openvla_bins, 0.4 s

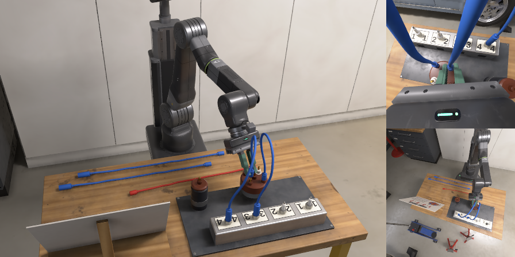R 186 137 1325, 28 96 8, -88 29 -39, 15. Base. Camera 1043, 0 -80 -59

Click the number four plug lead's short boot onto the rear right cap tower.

127 136 131 128 128 128 0 128 128 128
